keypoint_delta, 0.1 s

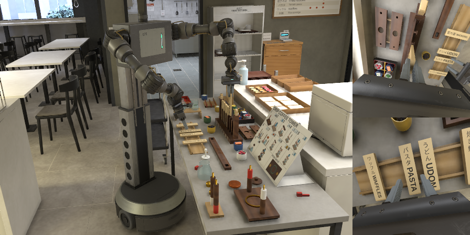R 35 798 1995, 33 94 4, 14 0 -99, 48. L 324 585 1972, 0 100 0, -99 0 -12, 8. Base. Camera 855, -1 35 94, 100 3 0

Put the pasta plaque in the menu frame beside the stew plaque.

R507519500500499501500499501 L500525501508500501493500499 B500500500
